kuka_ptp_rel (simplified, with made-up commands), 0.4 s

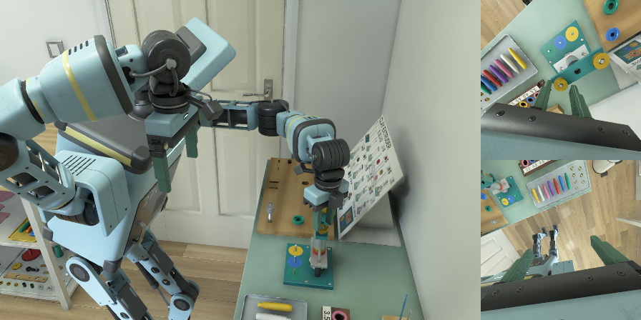R joints 22 141 38 100 149 -103 37, 328 -281 509, 0 0 -100, 0 -100 0, 110. L joints 117 2 -85 58 -89 97 -163, 580 -3 209, 0 0 -100, 63 78 0, 35. Torso joints 439. Base. Camera 633 -846 904, -27 81 -52, 95 30 -2

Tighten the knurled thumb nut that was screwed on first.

L: PTP_REL {A1 1.33, A2 2.97, A3 0.91, A4 4.95, A5 1.16, A6 1.50, A7 17.50}
